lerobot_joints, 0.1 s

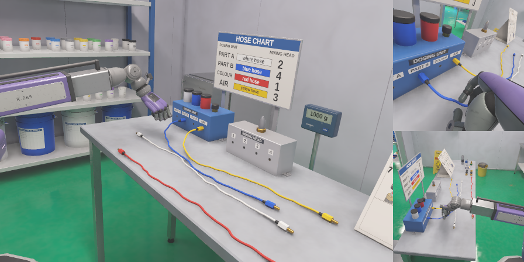R joints -16 98 120 -23 -69 75, 745 152 69, 20 29 -93, 66 -75 -9, 0, tips 18 33 102, 19 61 102, 6 35 85, -8 31 78, -18 32 70. Torso joints 498. Base. Camera 455 -1111 479, 32 89 -33, 95 -31 6
{"j1.pos": -16.3, "j2.pos": 98.1, "j3.pos": 119.5, "j4.pos": -22.8, "j5.pos": -69.2, "j6.pos": 75.4, "grip.pos": 0, "thumb_x.pos": 17.6, "thumb_y.pos": 33.1, "thumb_z.pos": 101.7, "index_x.pos": 18.8, "index_y.pos": 60.6, "index_z.pos": 102.1, "middle_x.pos": 6.1, "middle_y.pos": 35.4, "middle_z.pos": 85.0, "ring_x.pos": -8.4, "ring_y.pos": 31.2, "ring_z.pos": 77.5, "little_x.pos": -18.0, "little_y.pos": 31.8, "little_z.pos": 69.5, "t1.pos": 497.9, "forward.pos": 0.0, "left.pos": 0.0, "turn_left.pos": 0.0}

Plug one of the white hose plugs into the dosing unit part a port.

{"j1.pos": -14.0, "j2.pos": 98.2, "j3.pos": 102.8, "j4.pos": -16.3, "j5.pos": -64.9, "j6.pos": 63.7, "grip.pos": 6, "thumb_x.pos": 17.3, "thumb_y.pos": 29.2, "thumb_z.pos": 104.5, "index_x.pos": 17.9, "index_y.pos": 65.4, "index_z.pos": 105.4, "middle_x.pos": 5.9, "middle_y.pos": 36.2, "middle_z.pos": 87.1, "ring_x.pos": -8.6, "ring_y.pos": 31.3, "ring_z.pos": 77.8, "little_x.pos": -18.1, "little_y.pos": 33.1, "little_z.pos": 70.6, "t1.pos": 497.9, "forward.pos": 0.1, "left.pos": 0.1, "turn_left.pos": 0.0}
